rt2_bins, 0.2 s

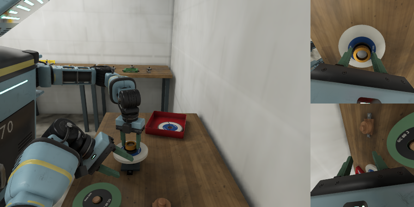R 439 -78 166, 74 19 -65, -62 -17 -76, 59. L 452 136 102, 0 0 -100, 94 -34 0, 56. Camera 499 -568 572, 7 93 -37, 100 -6 3

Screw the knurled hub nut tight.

0 128 128 128 128 128 128 119 128 128 128 128 128 147 166
